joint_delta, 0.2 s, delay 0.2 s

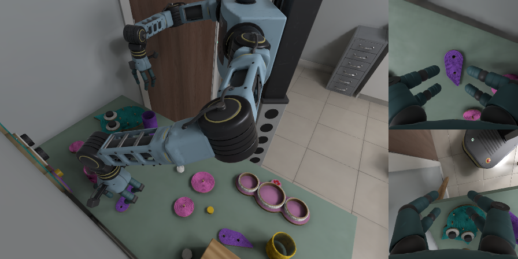R joints 74 27 -81 99 -104 94 116, 452 -61 101, 0 0 -100, -69 72 0, 51, tips 19 -34 131, 19 33 131, -19 33 131, -19 -33 131. L joints 95 79 -116 92 -90 69 -5, 434 466 39, 0 0 -100, 95 -31 0, 41, tips 18 28 112, 19 -29 113, -19 -29 113, -19 29 113. Torso joints 666. Base. Camera 208 746 618, 1 -70 -72, -100 -1 -1

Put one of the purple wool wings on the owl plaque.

R500500500500500500500499t500500500i500500500m500500500r500500500 L475483492478505468505499t500501500i500499500m500500500r500500500 B500500500
